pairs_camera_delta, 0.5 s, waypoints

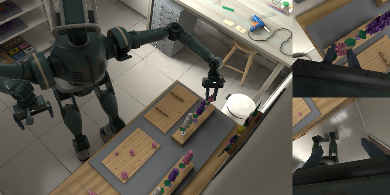R -453 95 1096, -8 57 82, -85 38 -35, 110. L 370 6 1515, -3 92 38, -100 1 -10, 33. Base. Camera 1369, 8 -57 -82

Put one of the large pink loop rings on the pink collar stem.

R: position x=+0 y=+0 z=+0 | L: position x=+0 y=+4 z=+6 rotation rx=+0.1 ry=+0.0 rz=+0.0 grip=+13 | base forward=+0 left=+0 turn_left=+0.0
